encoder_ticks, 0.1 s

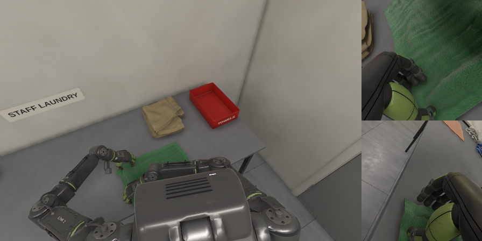R joints 57 -9 -94 74 82 -43 -35, 279 262 27, -5 14 -99, -32 93 14, 44, tips 15 17 124, 21 76 125, 4 76 125, -13 76 122, -28 79 109. L joints 48 61 -64 83 96 -57 -57, 465 332 28, -4 13 -99, -39 91 13, 44, tips 15 -17 124, 21 -76 125, 4 -77 125, -13 -76 122, -27 -78 109. Torso joints 464. Base. Camera -14 16 973, 64 -2 -77, -8 -100 -4
2692,1941,984,2886,2979,1559,1651,44,15,17,124,21,76,125,4,76,125,-13,76,122,-28,79,109,2594,2738,1315,2997,3144,1401,1401,44,15,-17,124,21,-76,125,4,-77,125,-13,-76,122,-27,-78,109,464,0,0,2048

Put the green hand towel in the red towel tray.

2695,1943,986,2890,2980,1557,1654,44,15,17,124,21,76,126,4,77,125,-13,76,122,-28,79,109,2597,2739,1316,2998,3144,1397,1403,44,15,-17,124,22,-77,125,4,-77,126,-13,-77,121,-27,-78,109,464,0,0,2048
